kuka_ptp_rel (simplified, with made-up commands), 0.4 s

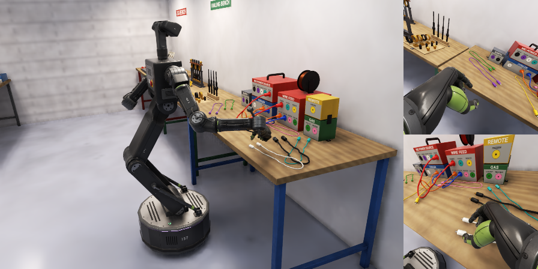R joints 3 50 23 65 96 -88 -27, 385 -486 879, -11 67 -73, 99 15 -1, 19, tips 15 23 124, 15 70 126, 6 44 74, -10 40 66, -21 39 60. L joints -46 5 79 125 102 -73 10, 162 441 970, 54 -61 -58, -75 -67 0, 19, tips 14 -23 124, 15 -71 125, 6 -43 74, -10 -40 66, -21 -39 59. Torso joints 449. Base. Camera -385 -1796 1457, 31 89 -34, 94 -35 -5

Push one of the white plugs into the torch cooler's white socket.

R: PTP_REL {A1 -0.21, A2 -2.65, A3 -1.22, A4 -2.65, A5 -1.30, A6 1.94, A7 -4.00}
R: GRIP(18.8)
